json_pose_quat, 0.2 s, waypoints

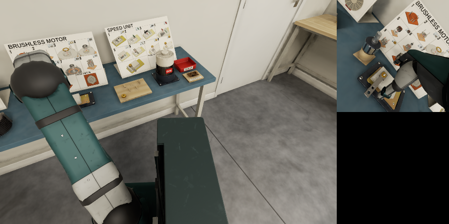R 463 -546 91, 0 0 -100, 57 -82 0, 70, tips 15 -12 123, 15 102 125, 6 44 74. Base. Head -92 48. Camera -63 94 641, -2 -67 -74, -100 4 0
{"arm": {"position": [0.463, -0.546, 0.091], "rotation": [0.000, 0.954, 0.299, 0.002], "gripper": 0.070, "thumb": [0.015, -0.012, 0.123], "index": [0.015, 0.102, 0.125], "middle": [0.006, 0.044, 0.074]}, "base": [0.000, 0.000, 0.000], "head": [-1.607, 0.836]}

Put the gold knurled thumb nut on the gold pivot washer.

{"arm": {"position": [0.446, -0.549, 0.093], "rotation": [0.025, 0.958, 0.287, 0.007], "gripper": 0.049, "thumb": [0.015, 0.006, 0.125], "index": [0.015, 0.091, 0.126]}, "head": [-1.605, 0.837]}
